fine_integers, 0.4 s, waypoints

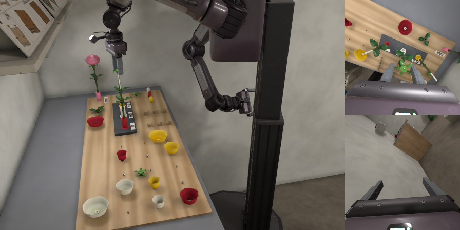R -102 -291 832, -82 -55 -18, -21 57 -79, 110. L 515 56 1117, 0 0 -100, 63 -78 0, 45. Base. Camera 71 1252 1552, 16 -87 -46, -99 -16 -4
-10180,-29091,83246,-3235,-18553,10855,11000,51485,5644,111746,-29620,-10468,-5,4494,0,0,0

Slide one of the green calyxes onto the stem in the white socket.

-10196,-29093,83243,-3242,-18547,10865,11000,51391,5572,110750,-29628,-10459,-10,3722,-16,-5,2
